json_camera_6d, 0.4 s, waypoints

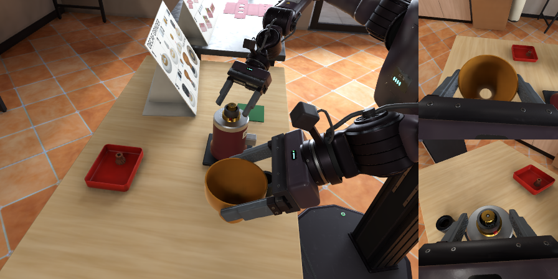R 64 -91 807, -50 86 -11, -80 -41 43, 76. L 39 71 459, -83 32 45, 15 -66 74, 94. Base. Camera 641, 2 -75 -67
{"right": {"position": [0.064, -0.091, 0.807], "rotation": [-0.326, -0.308, -0.894, -0.802, -0.410, 0.434], "gripper": 0.076}, "left": {"position": [0.039, 0.071, 0.459], "rotation": [-0.533, -0.684, -0.499, 0.150, -0.656, 0.739], "gripper": 0.094}, "base": [0.000, 0.000, 0.000]}

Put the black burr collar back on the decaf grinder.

{"right": {"position": [0.073, -0.088, 0.764], "rotation": [-0.284, -0.110, -0.952, -0.851, -0.428, 0.303], "gripper": 0.076}, "left": {"position": [0.039, 0.071, 0.459], "rotation": [-0.532, -0.683, -0.500, 0.150, -0.657, 0.739], "gripper": 0.088}, "base": [0.000, 0.000, 0.000]}
